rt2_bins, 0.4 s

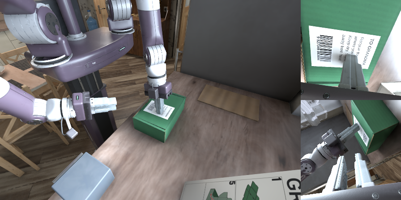R 285 -169 159, 60 77 -21, -28 -4 -96, 20. L 417 -48 89, 19 -12 -97, 98 2 19, 0. Base. Camera 594 -407 497, -40 64 -66, 86 52 -2

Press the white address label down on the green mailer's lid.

0 128 128 128 128 128 127 101 128 128 128 128 128 128 254 128 128 128
